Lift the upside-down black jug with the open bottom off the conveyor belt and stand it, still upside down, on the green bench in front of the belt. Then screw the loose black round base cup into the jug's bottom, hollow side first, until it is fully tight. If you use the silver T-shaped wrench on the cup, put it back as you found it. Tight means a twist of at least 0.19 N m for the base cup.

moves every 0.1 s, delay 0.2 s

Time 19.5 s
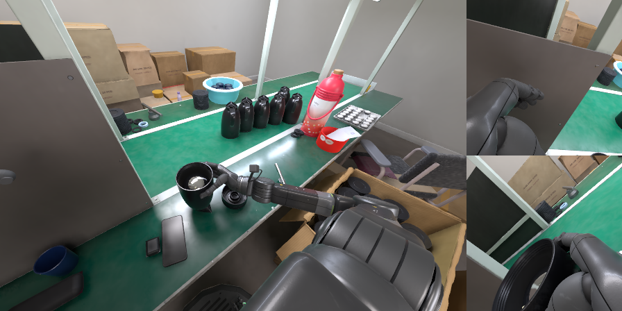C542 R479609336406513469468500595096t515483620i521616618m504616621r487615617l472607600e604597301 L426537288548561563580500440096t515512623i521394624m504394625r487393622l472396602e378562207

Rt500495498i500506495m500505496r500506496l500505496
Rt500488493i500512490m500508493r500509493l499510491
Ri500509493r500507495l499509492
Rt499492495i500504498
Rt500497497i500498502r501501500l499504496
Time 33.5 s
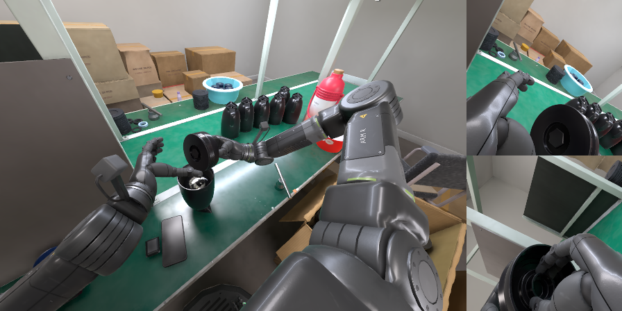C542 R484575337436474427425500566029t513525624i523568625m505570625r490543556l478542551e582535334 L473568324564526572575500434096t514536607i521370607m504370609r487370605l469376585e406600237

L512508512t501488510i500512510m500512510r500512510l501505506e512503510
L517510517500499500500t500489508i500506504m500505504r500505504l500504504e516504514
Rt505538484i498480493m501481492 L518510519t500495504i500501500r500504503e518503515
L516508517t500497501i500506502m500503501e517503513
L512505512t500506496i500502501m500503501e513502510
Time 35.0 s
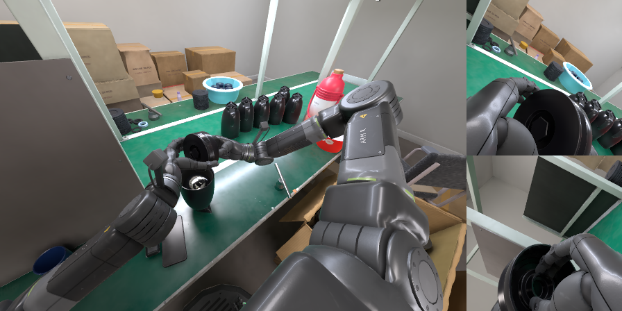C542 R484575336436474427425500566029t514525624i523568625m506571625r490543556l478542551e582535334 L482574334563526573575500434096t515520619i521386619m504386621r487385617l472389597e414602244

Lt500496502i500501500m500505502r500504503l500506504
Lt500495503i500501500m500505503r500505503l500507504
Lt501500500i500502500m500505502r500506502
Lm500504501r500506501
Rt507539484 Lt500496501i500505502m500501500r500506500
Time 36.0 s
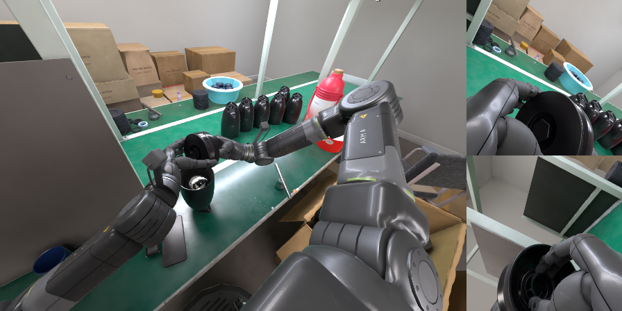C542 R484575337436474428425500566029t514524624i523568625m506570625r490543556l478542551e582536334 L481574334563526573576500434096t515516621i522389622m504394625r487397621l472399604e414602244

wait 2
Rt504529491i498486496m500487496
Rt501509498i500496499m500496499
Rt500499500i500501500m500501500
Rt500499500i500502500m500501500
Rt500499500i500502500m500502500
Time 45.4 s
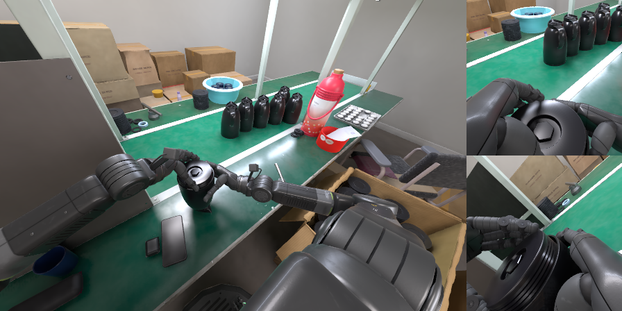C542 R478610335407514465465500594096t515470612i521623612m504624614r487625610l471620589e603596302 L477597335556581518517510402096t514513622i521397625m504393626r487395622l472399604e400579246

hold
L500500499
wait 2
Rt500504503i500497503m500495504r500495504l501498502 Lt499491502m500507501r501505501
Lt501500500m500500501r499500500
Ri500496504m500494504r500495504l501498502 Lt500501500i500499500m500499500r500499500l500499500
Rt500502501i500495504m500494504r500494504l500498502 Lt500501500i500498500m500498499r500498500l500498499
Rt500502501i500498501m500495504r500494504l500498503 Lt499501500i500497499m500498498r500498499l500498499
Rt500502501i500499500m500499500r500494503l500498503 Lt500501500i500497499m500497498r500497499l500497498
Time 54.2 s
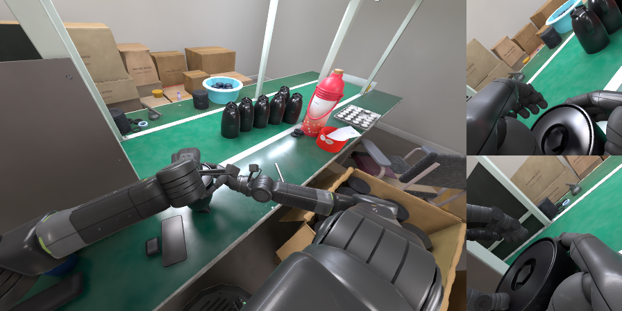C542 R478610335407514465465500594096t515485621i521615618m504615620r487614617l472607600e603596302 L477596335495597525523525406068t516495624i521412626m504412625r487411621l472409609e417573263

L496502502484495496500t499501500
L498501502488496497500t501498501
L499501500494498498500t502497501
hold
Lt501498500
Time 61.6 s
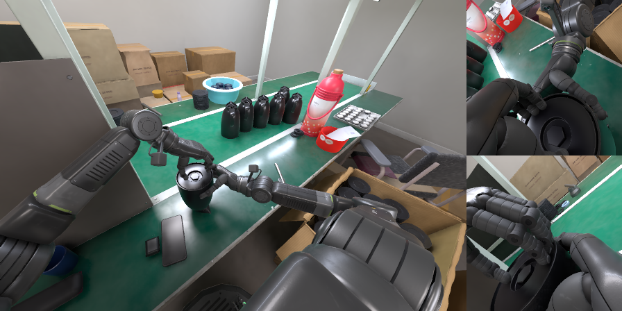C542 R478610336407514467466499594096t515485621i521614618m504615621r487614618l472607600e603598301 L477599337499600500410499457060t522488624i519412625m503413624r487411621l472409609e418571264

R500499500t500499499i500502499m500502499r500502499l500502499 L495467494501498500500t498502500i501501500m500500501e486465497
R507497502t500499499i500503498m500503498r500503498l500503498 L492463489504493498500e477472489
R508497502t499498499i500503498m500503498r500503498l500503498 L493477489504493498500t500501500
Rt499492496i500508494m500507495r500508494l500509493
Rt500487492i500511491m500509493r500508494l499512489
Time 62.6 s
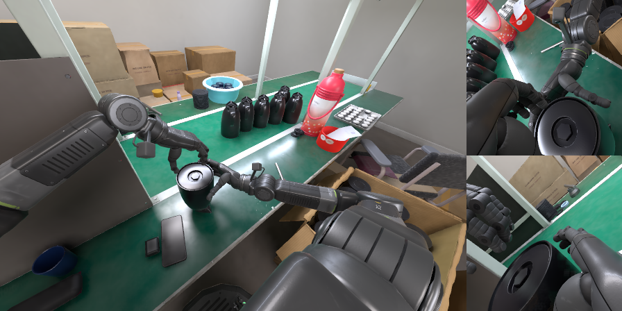C542 R481609336407514466466500594096t515469611i521627609m504626612r487626609l471619590e605593302 L474588333500600503413501451067t515494624i521412625m504411625r487411621l472409609e410560260

R525492508501501498500 L489489484507486495500i500494501r500491500l500493497
R530489511501501497500 L489488483507486495500i500494500r500494500l500496498
R528486511502500496500 L490489484506487495500
R521485510502499496500e510451508 L492490487505489496500
R516485509501499495500e507469500 L493492489504490496500
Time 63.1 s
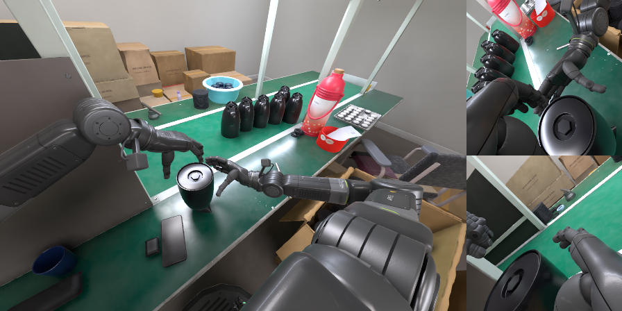C542 R491606340407517467467500594096t515468610i521626610m504627612r487627608l471620590e612572307 L470583328504599513424511436093t515508624i521400626m504399626r487399621l472400604e399561250

R515485508501499495500 L493493490504491497500
R514487507501499495500 L493493489504491497500
R511487505502499496500 L493493489504492497500
R510488506502500497500 L493493489504491496500
R511488506502500497500 L492492488505490496500
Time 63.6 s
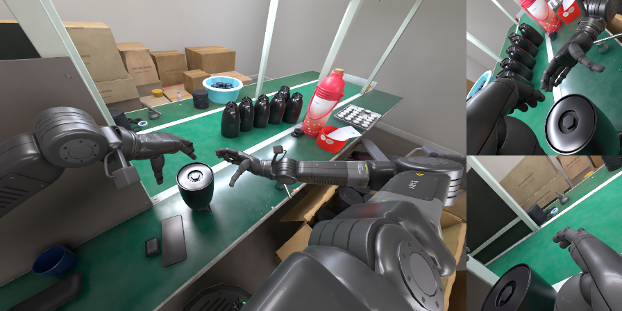C542 R499600344409525466465500594096t515468610i521626610m504627612r487627608l471620590e615560305 L467580323507598521436521426094t515508624i521398625m504398626r487398621l472399604e393562244

R511489507501500496500 L491489486506488496500e488500483
R510491506501500496500 L490488484506487495500e488500482
L490489484506486495500e490501483
L492492487505489496500
R500499499 L495495493503494498500
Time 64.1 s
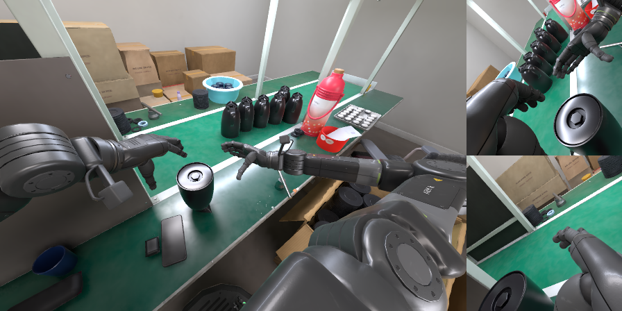C542 R504596348411531467465500594096t515468610i521626610m504627612r487627608l471620590e618561300 L463575318510595531453532418094t515508624i521398625m504398626r487398621l472399604e388563235

hold
hold
L500499499500500500500
hold
hold
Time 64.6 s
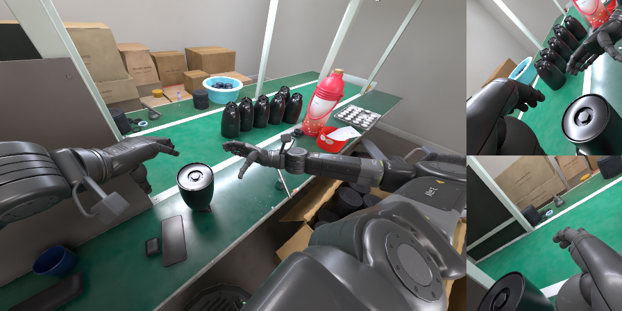C542 R504596348411531467465500594096t515468610i521626610m504627612r487627608l471620589e618561300 L462574316510593535460536416094t515508624i521398625m504398626r487398621l472399604e387564234

hold
hold
hold
hold
hold
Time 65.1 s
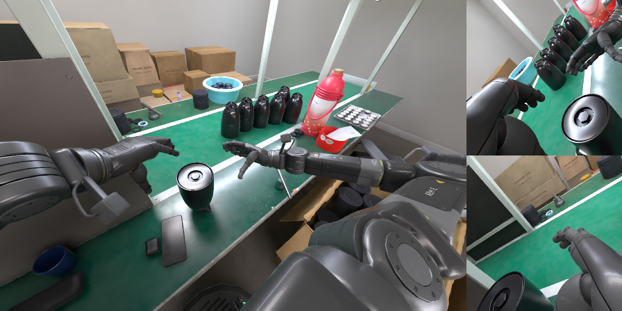C542 R504596348411531467465500594096t515468610i521626610m504627612r487627608l471620589e618561300 L462574315510593535460536416094t515508624i521398625m504398626r487398621l472399604e387564234

hold
hold
hold
hold
hold
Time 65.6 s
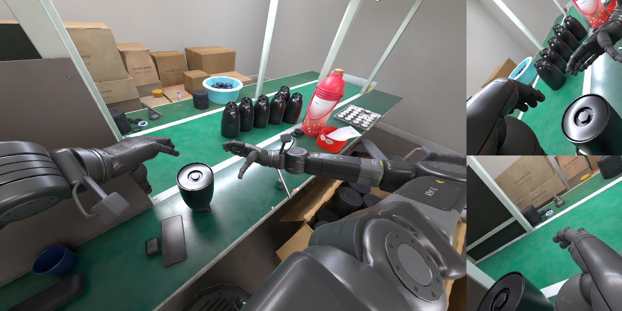C542 R504596348411531467465500594096t515468610i521626610m504627612r487627608l471620589e618561300 L462574315510593535460536416094t515508624i521398625m504398626r487398621l472399604e387564234

done
